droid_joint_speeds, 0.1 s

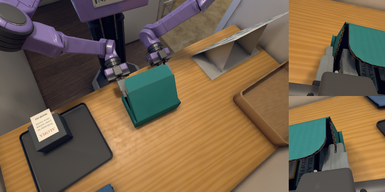R joints 105 25 39 131 -139 -110 172, 482 -120 126, 94 -2 -34, -3 -100 -2, 2. L joints 103 21 43 128 -134 -111 172, 485 88 128, 94 1 -34, 2 -100 2, 16. Torso joints 767. Base. Camera 748 -216 713, -35 25 -90, 46 89 7

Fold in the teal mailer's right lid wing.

[0.00, 0.00, 0.00, 0.00, 0.00, 0.00, 0.00, 1.00, -0.04, 0.05, 0.00, 0.15, 0.05, -0.20, 0.10, 0.83, 0.000, 0.000, 0.000, 0.00]
